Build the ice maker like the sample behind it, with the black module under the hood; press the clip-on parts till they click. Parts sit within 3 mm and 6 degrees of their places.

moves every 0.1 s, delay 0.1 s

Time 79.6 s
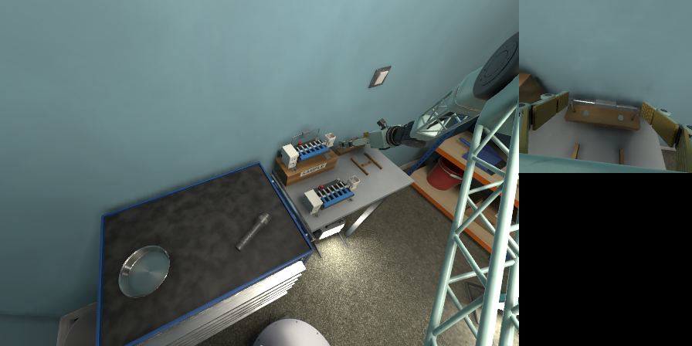C551 R635690461469568567591501541168e624541339

R498507504
R498505503
R499503502
hold
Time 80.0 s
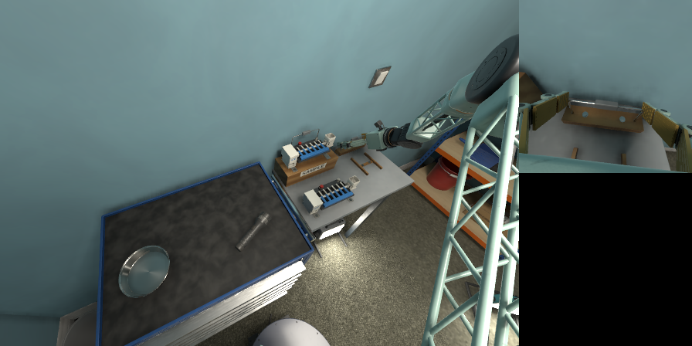C551 R634692463469567567591500541168e623544341

R501501500
hold
R500500500500500500468
hold
R500500500
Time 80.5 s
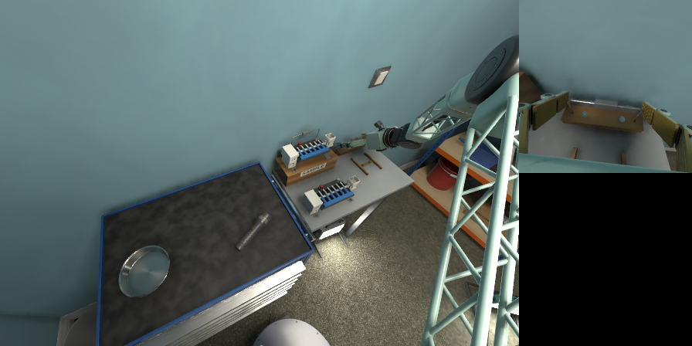C551 R634693463470567567591500541168e623544341

hold
hold
hold
hold
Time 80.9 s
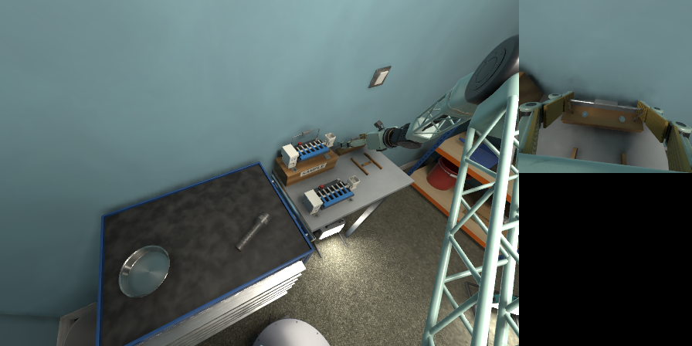C551 R634693463470567567591500541150e623544341

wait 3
R500491500
R500479500
R500466500
R500459500
